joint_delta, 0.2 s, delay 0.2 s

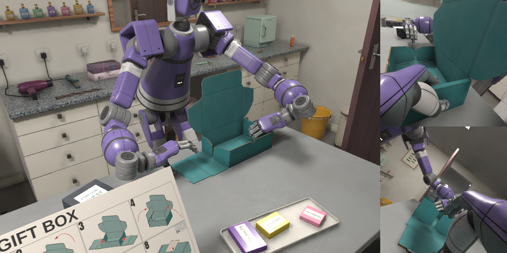R joints 46 38 -5 62 118 -102 -96, 439 -257 889, 1 70 -72, 0 72 70, 86, tips 15 -3 124, 21 98 125, 4 98 125, -13 98 122. L joints 78 26 -57 57 106 -105 -55, 424 123 877, -65 5 -76, 11 99 -4, 3, tips 17 -49 121, 19 -68 125, 4 -67 124, -13 -65 121. Torso joints 447. Base. Camera 1214 -752 1467, -74 51 -44, 58 82 -3

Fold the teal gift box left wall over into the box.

R486487500547494529527501t500499500i500500501m500499500 L504483492458498487496497t505468478i500522492m501508498r500504499 B500500500
